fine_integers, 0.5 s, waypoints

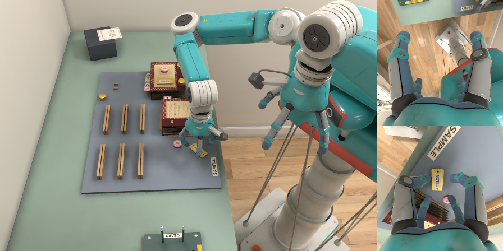R 329 -306 55, 0 0 -100, 78 -63 0, 53, tips 0 -33 123, 33 0 124, 0 33 123, -34 0 123. L 352 -36 397, 0 0 -100, 0 -100 0, 126, tips 0 73 123, 73 0 123, 0 -73 123, -73 0 123. Base. Camera 797 151 883, -45 -48 -75, -76 65 3
32897,-30573,5484,28362,13481,44,5325,0,-3337,12305,3306,0,12368,0,3328,12348,-3362,0,12315,35203,-3553,39650,31406,2,-32,12610,0,7273,12312,7278,0,12309,0,-7278,12309,-7280,0,12308,0,0,0

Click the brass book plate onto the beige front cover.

32978,-30584,6486,21837,22586,41,5379,0,-3321,12328,3295,0,12346,0,3315,12337,-3344,0,12340,35183,-3567,39648,31406,2,-32,12610,0,7273,12312,7278,0,12309,0,-7278,12309,-7281,0,12308,-5,-2,0
